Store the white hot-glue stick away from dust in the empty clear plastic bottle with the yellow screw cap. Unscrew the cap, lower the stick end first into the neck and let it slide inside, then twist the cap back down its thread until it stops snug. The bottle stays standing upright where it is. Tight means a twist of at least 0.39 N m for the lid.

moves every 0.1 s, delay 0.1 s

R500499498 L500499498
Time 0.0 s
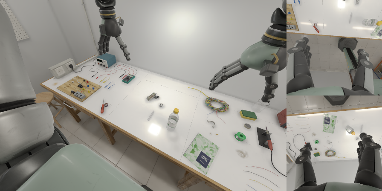C544 R570563321500600499412500548126t500425645i523574647m500574647r477574647e585485245 L459563385500600499588499452126t500576645i523426647m500426647r477426647e423490319

Lr500498499
Lr500490495
R501500498 Lr500486493
Lr500480489
Lr500485491
Lr500487491
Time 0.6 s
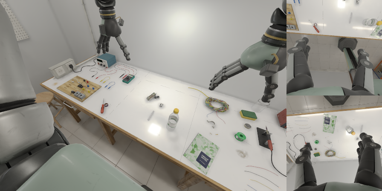C544 R570563321500600499412500548126t500425645i523574647m500574647r477574647e585485245 L459563385500600499588499452126t500576645i523426647m500426647r477409638e423490319

Lr500491493
hold
Lr500497497
R500502498501499500500t500503500i500496500m500496500r500496500 L494500497500499498500t500496500i500504500m500504500
R499507498503498500500t500507500i500493500m500493500r500493500 L484501496500498494500t500493500i500508500m500508500e480502494
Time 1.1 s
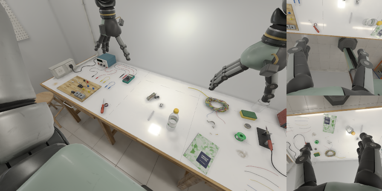C544 R570563321500600499412500548126t500425645i523574647m500574647r477574647e585485245 L459563385501600499588499452126t500576645i523426647m500426647r477399630e423490319

R497513499506497501500t500510500i500490500m500490500r500490500 L469503494500496489500t500490500i500510500m500510500e460506486
R496518499508497501500t500511500i500490500m500490500r500490500 L456507491500493483500t500489500i500510500m500510500e440519483
R495523499510496501500t500509499i500490499m500490499r500490499 L453517488499493478500t500491500i500510500m500510500e425540484
R493526500511494501500t500507499i500490499m500490499r500490499 L460530485497495473500t500492500i500511500m500511500
R494527501511494502500t500506500i500496500m500496500r500496500 L477537486496497473500t500494500i500511500m500511500
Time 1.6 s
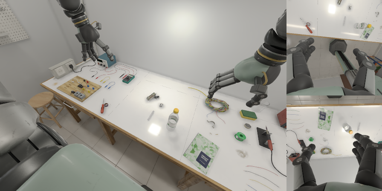C544 R568572322498599513409493541102t500438645i523558647m500558647r477558647e595489241 L440568381531595499587472460103t500562646i523441647m500441647r477401632e396499311

R496526501511495501500t500506500i500496500m500496500r500496500 L498536489497499478500t500494500i500511500m500511500
R499524500510495501500t500500501i500497501m500497501r500497501 L512533491497501481500t500493499i500511500m500511500
R499524499510495501500t500513501i500489500m500489500r500489500 L519532491496502483500t500493499i500511500m500511500
R497527499511494501500t500500499i500498500m500498500r500498500e516514496 L526532492496502485500t500492499i500511500m500511500
R494530499513494500500t500502499 L532532493496503486500t500491500i500505500m500505500
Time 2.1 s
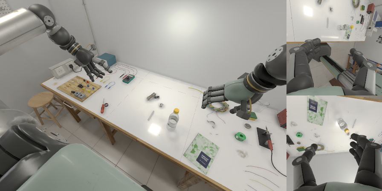C544 R566587324494595532406484529085t500446646i523549647m500549647r477549647e607498238 L444587377565575493569437464077t500553645i523458647m500458647r477401632e373536309

R493529500513494500500t500499499i500504500m500504500r500504500 L535528494496504488500t500490500i500505500m500505500
R495527500512495500500 L535524494497504491500t500490500
R496527500511495499500 L537521494497504494500t500495500i500501500m500501500e516542519
R495531500513494499500 L544520495497505495500t500489499i500511498m500511498r500498498e521533523
R493536500515493499500 L551522494497507496500t500499500i500501500m500501500r500496497e527527527
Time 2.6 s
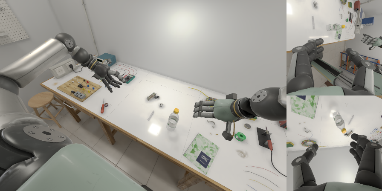C544 R562603325490585551403479515088t500446645i523552647m500552647r477552647e616508237 L464601375577561483553423464061t500542645i523463647m500463647r477401632e377562317

R493539501517493498500e524550506 L557522492497508499500t500497500i500499500m500499500e533520530
R493539501517494498500e526563503 L558519491498509502500e537510532
R493540500517494498500e525572496 L559518489500510504500e540503533
R492540500517494497500e520574490 L558516487501511506500e544496532
R492539500517495497500e514572488 L556514484503512509500e549490532
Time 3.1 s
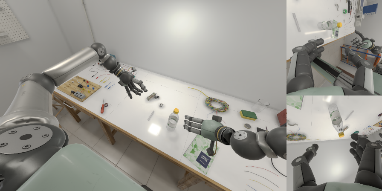C544 R557624326485567573402480497088t500446645i523552647m500552647r477552647e627535239 L495613370572562467547423458056t500538645i523464647m500464647r477398629e394570332

R493535501516496497500e507571486 L552512483505512510500e550484529
R494536501516496496500e500572487 L551511482508513511500e554477528
R495537501517496496500e493571490 L553510480511515513500e564468524
R494538502518496496500e486571490 L553509478514517516500e575459521
R493539503519496495500e479569491 L549508480518518518500e580453511
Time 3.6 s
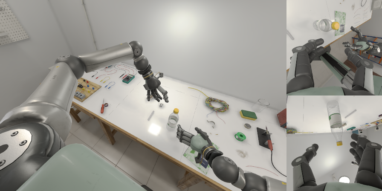C544 R554644328483545588402489486088t500446645i523552647m500552647r477552647e630573233 L523620361546580461548440436056t500538645i523464647m500464647r477397629e422560348

R493537504518497495500 L541505484522518518500e580449500
R491531508515498496500 L533501490524518518500e579447489
R491522514511498498500 L523500496523516517500e572452480
R492514518 L516504501521513514500e561465477
R495506518 L509510503516509510500e543483482
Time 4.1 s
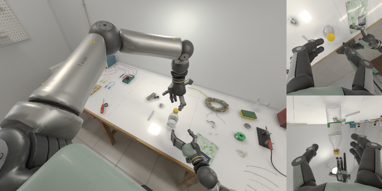C544 R549660333481523595402499480088t500446645i523552647m500552647r477552647e617600234 L541623357507599489535487407056t500538645i523464647m500464647r477397629e463533347

R496502515500500499500 L503517502509504505500e525500491
R497501509 L499517500
R497500504 L498510499
hold
R499499499
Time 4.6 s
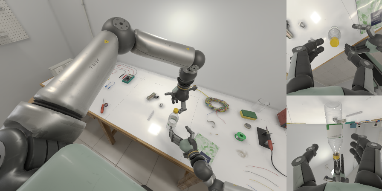C544 R548661339481522596402500480088t500446645i523552647m500552647r477552647e614601238 L542630358500600500530500405056t500538645i523464647m500464647r477397629e474530342

hold
L499499499
hold
R499499499 L498499499
hold
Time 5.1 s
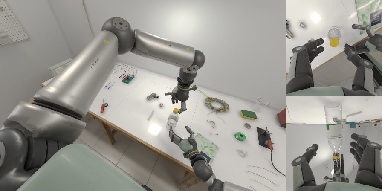C544 R548661339481522596402500480088t500446645i523552647m500552647r477552647e614601239 L542629358500600500530500405056t500538645i523464647m500464647r477397629e474530343

hold
R499499499
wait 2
R497500505
R496500512
R495501519
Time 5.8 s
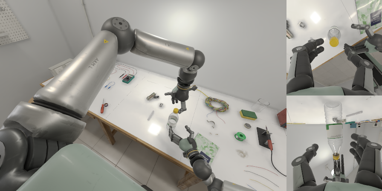C544 R548661340481522596402500480088t500446645i523552647m500552647r477552647e614601239 L542629358500600500530500405056t500538645i523464647m500464647r477397629e474530343

R494502525
R493503528
R493502528t500503500i500499500m500499500r500499500
R494502522t500505500i500496500m500496500r500496500
R496501516
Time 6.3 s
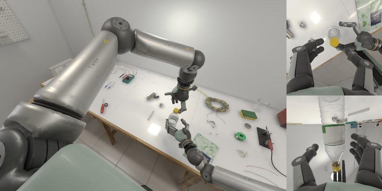C544 R545663354481522596402500480087t500447645i523552647m500552647r477552647e608603247 L542629358500600500530500405056t500538645i523464647m500464647r477397629e474529343

R498500509t500501500i500499500m500499500r500499500
Rt500511500i500495500m500495500r500495500
Rt500499500i500498500m500498500r500498500
Rt500501500 L499499499
Rt500511499i500493500m500493500r500493500
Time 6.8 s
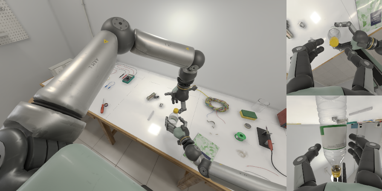C544 R544664358481522596402500480076t500453645i523547647m500547647r477547647e606604250 L542629358500600500530500405056t500538645i523464647m500464647r477397629e474529343

Rt500499500i500498500m500498500r500498500
Rt500502500i500495500m500495500r500495500 L499499499
Rt500501500i500495500m500495500r500495500
Rt500504500
Rt500504500i500495500m500495500r500495500
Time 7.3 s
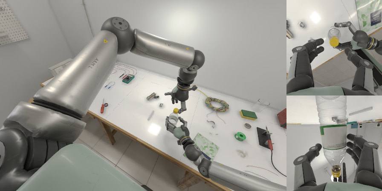C544 R544664358481522596402500480067t500456645i523541647m500541647r477541647e606604250 L542629358500600500530500405056t500538645i523464647m500464647r477397629e474529343

Rt500505500i500495500m500495500r500495500
Rt500505500i500495500m500495500r500495500
Rt500505500i500495500m500495500r500495500
Rt500499500i500500499m500500499r500495500
Rt500507499i500496499m500497499r500497499
Rt500521495i500490498m500490498r500491498
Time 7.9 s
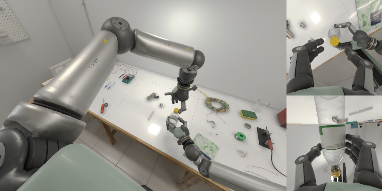C544 R544664358481522596402500480058t500459645i523536647m500536647r477534647e606604250 L542629358500600500530500405056t500538645i523464647m500464647r477397629e474529343

Rt500534490i500483497m500483497r500485497
Rt500535488i500482496m500481496r500482496
R499501499t500534489i500480496m500479496r500480496
R499502499t500533489i500479495r500480495
R499503499i500480496
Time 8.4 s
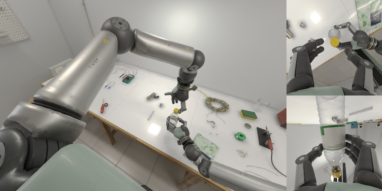C544 R544664358481522596402500480050t500465644i523534646m500533646r477532646e606604250 L542629358500600500530500405056t500538645i523464647m500464647r477397629e474529343

hold
hold
L499508500500504500500t500497500i500503500m500503500
L499517500500507500500t500495500i500505500m500505500
L498520500500508500500t500495500
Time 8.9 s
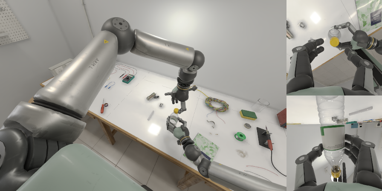C544 R544664358481522596402500480049t500465644i523532646m500532646r477531646e606604250 L542631358500600500528500404055t500538645i523465647m500465647r477397629e474530343

L498518500500507500500t500499500i500501500m500501500
L499510499500504500500t500489498i500508499m500508499r500503502
Lt500498500i500501500m500501500r500500499
Lt500494499i500505499m500505499r500501500
Lt500502500i500498500m500498500r500498499
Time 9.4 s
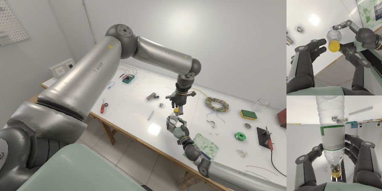C544 R544664358481522596402500480049t500465644i523532646m500532646r477531646e606604250 L542638358500600500518500402040t500530644i523472646m500472646r477399631e476534343

L499500500t500501500i500499500m500499500r500499500
L499500501i500499501m500499501r500499500
L500500502
hold
L500500500
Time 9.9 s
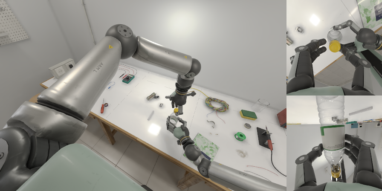C544 R544664358481522596402500480049t500465644i523532646m500532646r477531646e606604250 L542638359500600500519500402042t500530644i523471647m500471647r477397629e476534343

hold
Lt500498501i500504500m500504500
Lt500496501i500506500m500506500
hold
Lt500495500i500506500m500506500
Lt500494500i500506500m500506500
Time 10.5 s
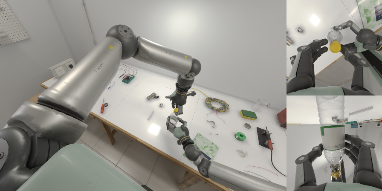C544 R544664358481522596402500480049t500465644i523532646m500532646r477531646e606604250 L542638359500600500519500402035t500528645i523476647m500476647r477397629e476534343

Lt500494500i500506500m500506500
Lt500494500i500506500m500506500
Lt500500499i500506500m500503500
Li500506499m500501499
Lt500497499i500501499m500503499
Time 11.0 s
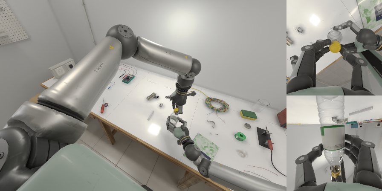C544 R544664358481522596402500480049t500465644i523532646m500532646r477531646e606604250 L542638359500600500519500402025t500524645i523484647m500481648r477397629e476534343

Lt500481494i500511496m500514495r500502501
Lt500470487i500519491m500522491r500505504
Lt500469485i500522490m500524490r500506505
Lt500471486r500506505
Lr500506505
Lr500507505
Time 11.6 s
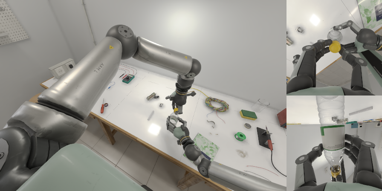C544 R544664358481522596402500480049t500465644i523532646m500532646r477531646e606604250 L542638359500600500519500402020t500521644i523486646m500483647r477403634e476534343

Lr500507505
Lr500507504
Lr500507504
hold
Lr500506503
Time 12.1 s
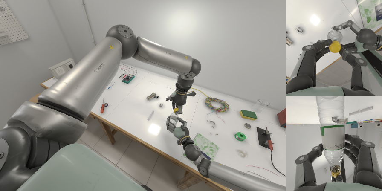C544 R544664358481522596402500480049t500465644i523532646m500532646r477531646e606604250 L542638359500600500519500402020t500521644i523486646m500483647r477415642e476534343

hold
L500498499m500524489r500505502
Lr500504502
Rt500532490m500481495
hold
L499498499500499500500
L499498499500492500500
L499498498500486500500
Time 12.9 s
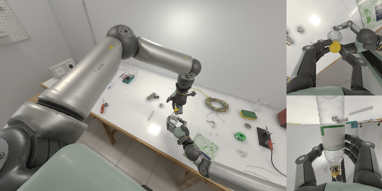C544 R544664358481522596402499480049t500465644i523532646m500532646r477531646e606604250 L542638359499600500519500402020t500521644i523486646m500483647r477422645e476534343

L499498498500484499500t500470485i500522489m500525488
L500498498500485499500t500467482i500525487m500528486
L499498499500487500500t500464479i500528485m500531485
L499498499500489500500t500462477i500529484m500532483
Ri500484497m500483496r500485496 L500498499499491500500t500463478m500532484
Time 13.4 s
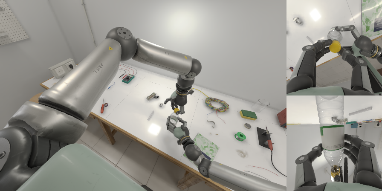C544 R544664358480522595402500480049t500464644i523531646m500531646r477530646e606604250 L542638358500600501543501410019t500520644i523486646m500483646r477422645e475536344

L500498498499492500500
hold
hold
L499498500
hold
hold
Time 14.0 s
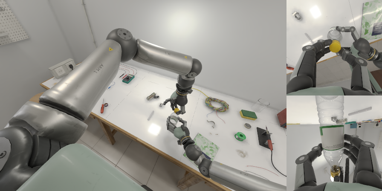C544 R544664358479522595402500479049t500464645i523530646m500530645r477529645e606604250 L543638358499600500550500414018t500520644i523486646m500484646r477422645e475537344

hold
L500498500500493500500
L501498500500490500500
L500498499500489499500
L500498499500488499500
L500498499500488500500
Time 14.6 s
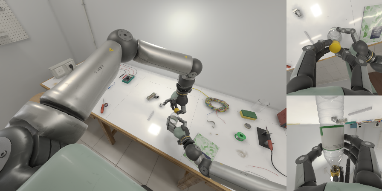C544 R544664358479522595402500479049t500464645i523530646m500530645r477529645e606604250 L543638358500600500559500419019t500520644i523487646m500483647r477422645e475538344

L500498498500488500500
L500498498500491500500
hold
hold
hold
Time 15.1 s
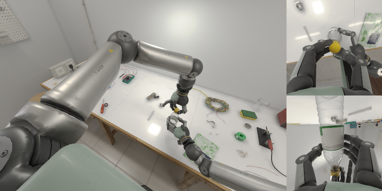C544 R544664358479522595402500478049t500463645i523530646m500530645r477529645e606603250 L543638358499600500569501428019t500520644i523487646m500483647r477422645e476538344

L499498498500493499500
L498498497500488499500
L498498497499486500500
L499498497499486500500
L500498498500486499500
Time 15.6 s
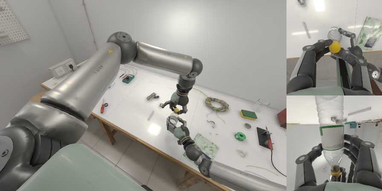C544 R544664358479522595402500478049t500464645i523530646m500530645r477530645e606603250 L543638357499600500578501438019t500520644i523487646m500483647r477422645e475539345

L500498498500487499500
hold
L499498499499497500500
Lt500468483i500526487m500528486r500502501
Lt500473487i500522490m500523489
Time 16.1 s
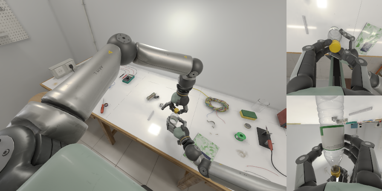C544 R544664358480522596402500480049t500464645i523531646m500531646r477530646e606604250 L543638357499600500586500449018t500520644i523486646m500484647r477422645e475540345

L499498499500499499500t500474488i500521491m500523490
L500498499500495499500t500476490i500519492m500521491
L500498499500490500500t500477490i500518492m500520491r500500499
L501499499500485500500t500478491i500517493m500519492r500499499e504502499
L501499499500481499500t500478491i500516493m500518492e504496498
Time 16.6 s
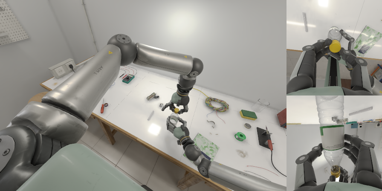C544 R544664358481522596402500480049t500464645i523531646m500531646r477530646e606604250 L543638357499600500591501459019t500521645i523486646m500484647r477424646e475541345

L501498498500475499500t500479491
L502498498500468500500
L503498499500459500500t500480492i500515494m500517493e505501498
L504498499500450499500e505500498
L504498500500446499500t500478491i500516493m500518493e506502498
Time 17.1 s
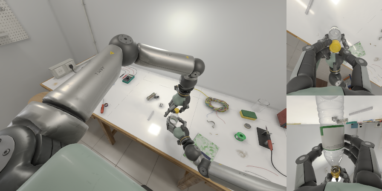C544 R544664358481522596402500480049t500464645i523531646m500531646r477530646e606604250 L545638356500600500598500519020t500521645i523486646m500483647r477423645e476541345

L504498501500445500500i500517492m500519492e507500497
L503498502500445500500e507500497
L503498503500446499500e507499497
L502498503501445499500e505501498
L501498503501446500500e505502498
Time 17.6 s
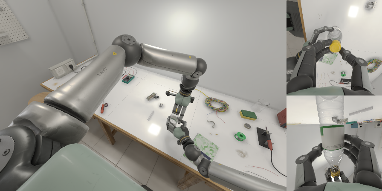C544 R544664358481522596402500480049t500464645i523531646m500531646r477530646e605604250 L547638358500600500534500594020t500521645i523486646m500483647r477423645e479541344

L500498504500445500500e503504499
L499498505500445499500e503501499
L498498504500445499500e500500500
L497498504500446500500e500502500
L496498503500445500500e500501500
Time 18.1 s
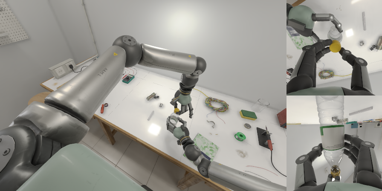C544 R544664358481522596402500480049t500464645i523531646m500531646r477530646e605604250 L547638360500600500437500578020t500521645i523486646m500484646r477423645e479541343

L495498502500444500500e498501501
L495498501500445500500e498501501
L495498501500446500500e498497500
L494498500501445500500e497499501
L494498499500446500500e497500501
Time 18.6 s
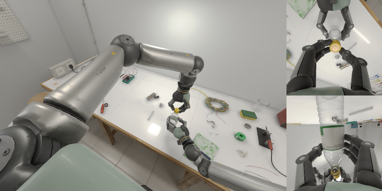C544 R544664358481522596402500480049t500464645i523531646m500531646r477530646e606604250 L545638361500600500401500485020t500521645i523486646m500484646r477423645e478541344

L495498497500445499500e496502502
L495498497500446499500e497503502
L496500497500455500500e498502501
L497499497500465500500e501503500
L498494498500480500500
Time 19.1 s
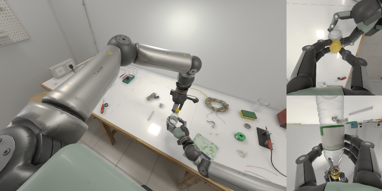C544 R544664358481522596402500480049t500464645i523531646m500531646r477530646e606604250 L543638360500600500453500412020t500521645i523486646m500484646r477423645e475541345

L499488499
L499481499
Rt500534488r500485497 L499476499e501482496
L499477499e502477494
L500480499
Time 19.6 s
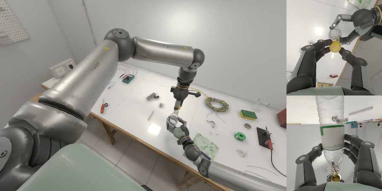C544 R544664358481522596402500480049t500464644i523531646m500531646r477530646e606604250 L543629360500600500464500407020t500521645i523486646m500484646r477423645e474537345

L500488499
hold
hold
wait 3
L498500499
hold
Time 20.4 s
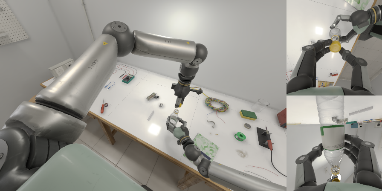C544 R544664358481522596402500480049t500465644i523532646m500531646r477530646e606604250 L543625360500600500463500407020t500521645i523486646m500483646r477423645e474532344

L499500499
hold
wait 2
L491502503
L482504506
L471507510500501500500
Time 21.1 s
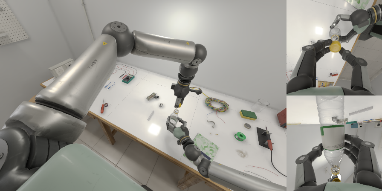C544 R544664358481522596402500480049t500465644i523532646m500531646r477530646e605604250 L541625361500600500463500407020t500521645i523486646m500484646r477423645e472533344

L463510514500502500500
L456516517500502500500e465505509
L453521518500502500500
L453525517500503500500
L455530516500503500500
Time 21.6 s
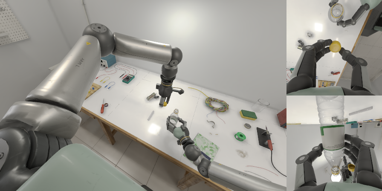C544 R544664358481522596402500480049t500465644i523532646m500531646r477530646e606604250 L521633369500600500460500408020t500521645i523486646m500484646r477423645e455535349

L458536515500503500500
L462540514e480519503
L467544512500502500500e487519502
L470547510501503500500e488526502
L475551507501503500500e490536502
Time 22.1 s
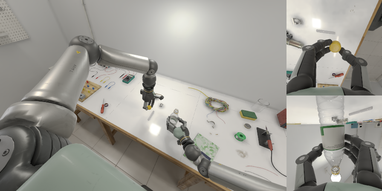C544 R544664358481522596402500480049t500465644i523532646m500531646r477530646e606604250 L500654377500600500456500410020t500521645i523486646m500484646r477423645e440545351

L480551506500502500500e497536500
L487547503500502500500
L493541502
L497531500
L499523499
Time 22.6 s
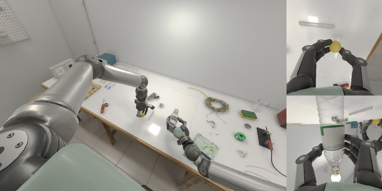C544 R544664358481522596402500480049t500465644i523532646m500531646r477530646e606604250 L491680380500600499452500412020t500521645i523486646m500484646r477423645e439562351

L500514499
L500510498t500483493i500513495m500514494
Lt500494498i500504498m500505498
L500501499t500501500i500499500m500499500
hold
